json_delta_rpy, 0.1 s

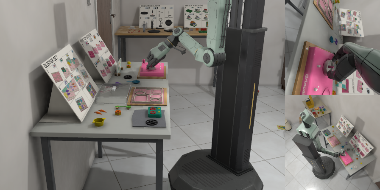R 204 -416 64, 16 -58 -80, 96 28 -1, 23, tips 16 28 148, 20 86 150, 8 54 76, -14 52 67. Base. Camera 1319 1229 601, -50 -79 -35, -84 54 -1

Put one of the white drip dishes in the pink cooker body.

{"arm": {"position": {"x": -0.1, "y": 0.0, "z": 1.6}, "grip": 0.07}}
